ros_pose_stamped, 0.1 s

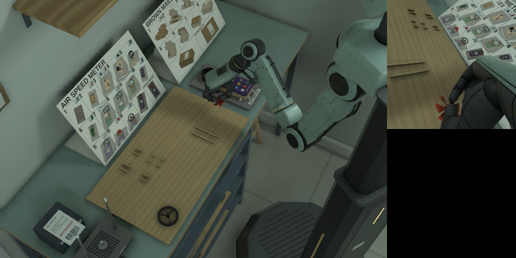R 512 161 859, -1 0 -100, 37 93 0, 0, tips 22 41 129, 24 67 131, 8 53 82, -13 50 72. Base. Camera -491 780 2288, 52 -27 -81, -47 -88 -1
pose: {position: {x: 0.5122, y: 0.1613, z: 0.8587}, orientation: {x: -0.187, y: -0.982, z: 0.002, w: 0.003}}
gripper: {position: 0.0000}
thumb: {thumb_x: 0.0224, thumb_y: 0.0411, thumb_z: 0.1288}
index: {index_x: 0.0245, index_y: 0.0669, index_z: 0.1314}
middle: {middle_x: 0.0082, middle_y: 0.0525, middle_z: 0.0818}
ring: {ring_x: -0.0133, ring_y: 0.0499, ring_z: 0.0723}
base: {forward: 0.0000, left: 0.0000, turn_left: 0.000}

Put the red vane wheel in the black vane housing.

pose: {position: {x: 0.5474, y: 0.1504, z: 0.8600}, orientation: {x: -0.144, y: -0.990, z: 0.002, w: 0.003}}
gripper: {position: 0.0001}
thumb: {thumb_x: 0.0227, thumb_y: 0.0443, thumb_z: 0.1275}
index: {index_x: 0.0255, index_y: 0.0629, index_z: 0.1289}
middle: {middle_x: 0.0082, middle_y: 0.0530, middle_z: 0.0803}
ring: {ring_x: -0.0133, ring_y: 0.0491, ring_z: 0.0718}
